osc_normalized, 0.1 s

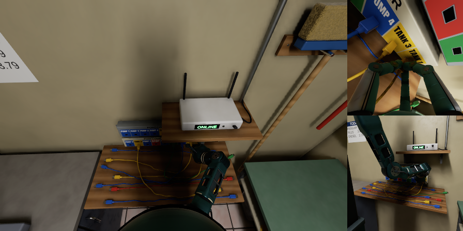R 577 -169 968, 82 -9 -57, 18 -90 40, 6, tips 0 -15 151, 3 2 150, -13 8 150. Base. Camera 108 -2 1733, 68 -2 -73, -3 -100 0

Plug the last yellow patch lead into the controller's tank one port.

[0.009, 0.000, -0.001, 0.000, 0.000, 0.000, 1.00, 0.000, -0.007, 0.003, 0.006, 0.003, 0.006, -0.006, 0.000, 0.006, 0.000, 0.000, 0.000]
